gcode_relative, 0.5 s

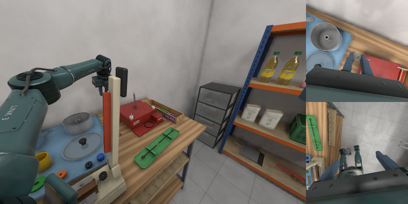R 369 -193 1226, 0 0 -100, 0 -100 0, 110. L 546 596 1057, 12 38 -92, 95 -30 0, 23. Base. Head 25 25. Camera 113 39 1286, 82 38 -42, 42 -91 0

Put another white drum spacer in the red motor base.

T2 G91 G1 X47.2 Y-42.7 Z-50.5 A0.1 B-0.1 C-15.9 S0.3
